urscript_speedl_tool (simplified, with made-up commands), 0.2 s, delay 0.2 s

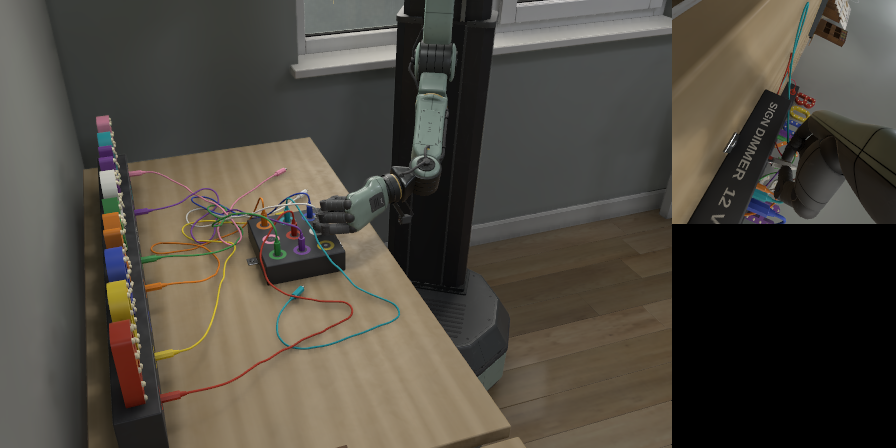R -53 759 1222, -96 22 19, -21 -7 -97, 0, tips 20 43 128, 24 68 130, 8 54 76, -14 52 67. Base. Camera 840, 0 53 85, 100 1 0

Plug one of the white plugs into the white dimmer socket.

speedl(in_tool([0.006, 0.001, 0.001, 0.00, 0.00, 0.00]), a=5)
rq_move(255)
set_thumb([0.000, 0.000, 0.000])
set_index([0.000, 0.000, 0.000])
set_middle([0.000, 0.000, 0.000])
set_ring([0.000, 0.000, 0.000])
set_base([0.000, 0.000, 0.00])
